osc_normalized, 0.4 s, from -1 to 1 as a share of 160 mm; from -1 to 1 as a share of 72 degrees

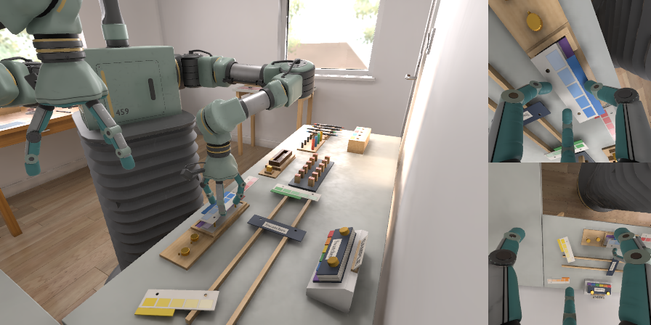R 422 -164 289, 0 0 -100, 0 100 0, 142, tips 0 -82 147, 71 41 147, -71 41 147. L 380 107 53, 0 0 -100, -92 -40 0, 57, tips 0 35 147, 30 -22 146, -30 -22 146. Base. Camera 910 -190 460, -74 52 -43, 59 81 -3

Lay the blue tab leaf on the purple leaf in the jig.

[0.000, 0.000, 0.000, 0.000, 0.000, 0.000, -1.00, 0.000, 0.000, 0.000, 0.000, 0.000, 0.000, 0.000, 0.000, 0.000, 0.001, -0.003, -0.057, 0.000, 0.000, 0.000, 0.41, 0.000, 0.000, 0.000, 0.000, 0.000, 0.000, 0.000, 0.000, 0.000, 0.000, 0.000, 0.000]
